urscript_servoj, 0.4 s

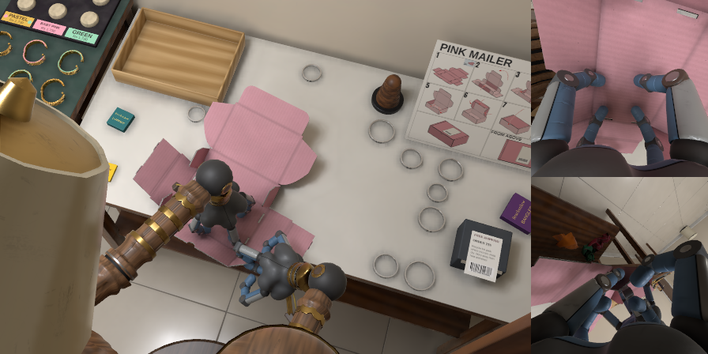R joints 23 -17 -13 96 42 -82 -97, 430 -68 845, 14 69 -71, 13 70 71, 15, tips 0 0 179, 34 0 132, 0 34 132, -34 0 132. L joints -19 5 -7 84 0 -88 -111, 528 35 822, 0 0 -100, 72 69 1, 76, tips 0 48 179, 48 0 178, 0 -47 179, -48 0 179. Torso joints 623. Base. Camera 54 -245 2301, 39 13 -91, 30 -95 -1
servoj([0.4097, -0.3034, -0.2264, 1.6833, 0.7264, -1.4309, -1.6967]) # right
rq_move(236) # right
set_thumb([0.000, 0.000, 0.179]) # right
set_index([0.034, 0.000, 0.132]) # right
set_middle([0.000, 0.034, 0.132]) # right
set_ring([-0.034, 0.000, 0.132]) # right
servoj([-0.3258, 0.0828, -0.1202, 1.4605, 0.0043, -1.5378, -1.9318]) # left
rq_move(156) # left
set_thumb([0.000, 0.048, 0.179]) # left
set_index([0.048, 0.000, 0.178]) # left
set_middle([0.000, -0.047, 0.179]) # left
set_ring([-0.048, 0.000, 0.179]) # left
set_torso([0.623])
set_base([0.000, 0.000, 0.0000])

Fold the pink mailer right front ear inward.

servoj([0.2832, -0.3389, -0.2384, 1.7317, 0.7166, -1.2436, -1.4841]) # right
set_middle([0.000, 0.035, 0.132]) # right
servoj([-0.3257, 0.0826, -0.1201, 1.4600, 0.0042, -1.5369, -1.9318]) # left
set_ring([-0.047, 0.000, 0.178]) # left
set_base([0.000, 0.000, 0.0004])
